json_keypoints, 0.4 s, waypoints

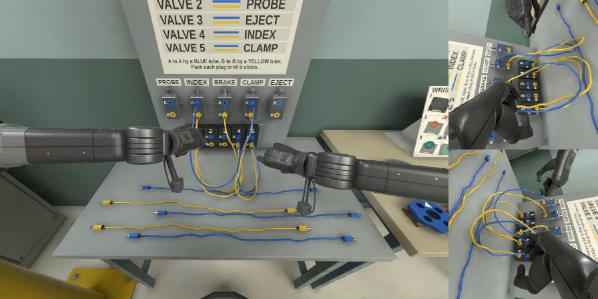R 492 -167 156, 61 -18 -77, 43 89 13, 13, tips 17 27 107, 17 67 108, 6 43 74, -10 40 66, -21 39 60. L 514 117 206, 56 28 -78, -55 83 -9, 13, tips 17 -27 107, 18 -67 108, 6 -43 74, -10 -41 66, -21 -39 59. Base. Head 0 38. Camera 111 0 561, 75 0 -66, 0 -100 0
{"right": {"points": [418.6, -145.1, 249.3, 484.5, -181.5, 154.4, 498.6, -151.9, 158.6], "thumb": [17.1, 27.2, 106.6], "index": [17.3, 67.1, 107.6], "middle": [6.5, 43.4, 73.9], "ring": [-9.7, 40.0, 65.8], "little": [-21.2, 39.2, 59.6]}, "left": {"points": [446.4, 83.1, 299.3, 505.1, 130.9, 204.6, 523.1, 103.3, 207.7], "thumb": [17.5, -27.1, 106.7], "index": [17.7, -66.9, 108.2], "middle": [5.9, -43.4, 74.2], "ring": [-9.7, -40.6, 65.9], "little": [-21.4, -38.8, 59.4]}, "base": [0.0, 0.0, 0.000], "head": [0.001, 0.656]}

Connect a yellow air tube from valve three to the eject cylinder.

{"right": {"points": [399.6, -145.5, 216.7, 441.2, -212.1, 124.5, 466.3, -190.9, 126.4], "thumb": [17.0, 27.2, 106.7], "index": [17.4, 66.9, 107.5], "middle": [6.5, 43.4, 74.0], "ring": [-9.7, 40.0, 65.0], "little": [-21.1, 38.6, 59.6]}, "left": {"points": [432.9, 198.0, 244.6, 467.7, 270.3, 153.9, 494.9, 251.4, 155.3], "thumb": [17.6, -27.1, 106.7], "index": [16.9, -67.5, 108.1], "middle": [5.9, -43.5, 74.3], "ring": [-9.7, -40.6, 66.0], "little": [-21.1, -38.9, 59.2]}}
